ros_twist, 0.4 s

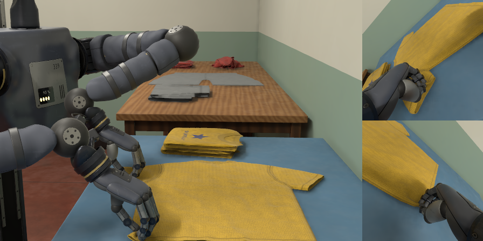R 502 -219 14, 4 2 -100, 91 42 5, 0, tips 17 50 116, 21 60 123, 4 59 122, -12 64 122, -27 65 110. L 326 25 14, 4 2 -100, -91 -42 -5, 0, tips 17 -51 117, 20 -61 124, 4 -60 122, -12 -63 122, -28 -65 109. Base. Camera 961 -949 438, -43 87 -23, 90 44 0

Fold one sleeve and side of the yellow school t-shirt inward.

right_twist: {linear: {x: 0.008, y: 0.003, z: -0.001}, angular: {x: 0.00, y: 0.00, z: 0.00}}
right_gripper: {position: 0.000}
right_thumb: {thumb_x: 0.000, thumb_y: 0.003, thumb_z: 0.002}
right_index: {index_x: -0.001, index_y: -0.010, index_z: 0.001}
right_middle: {middle_x: 0.000, middle_y: -0.011, middle_z: 0.003}
right_ring: {ring_x: 0.000, ring_y: -0.012, ring_z: 0.000}
right_little: {little_x: 0.000, little_y: -0.012, little_z: 0.000}
left_twist: {linear: {x: 0.006, y: 0.003, z: 0.000}, angular: {x: 0.00, y: 0.00, z: 0.00}}
left_gripper: {position: 0.000}
left_thumb: {thumb_x: -0.001, thumb_y: 0.002, thumb_z: 0.003}
left_index: {index_x: 0.002, index_y: 0.002, index_z: 0.005}
left_middle: {middle_x: 0.000, middle_y: 0.006, middle_z: 0.002}
left_ring: {ring_x: 0.000, ring_y: 0.009, ring_z: 0.000}
left_little: {little_x: 0.002, little_y: 0.013, little_z: 0.000}
cmd_vel: {linear: {x: 0.000, y: 0.000}, angular: {z: 0.000}}
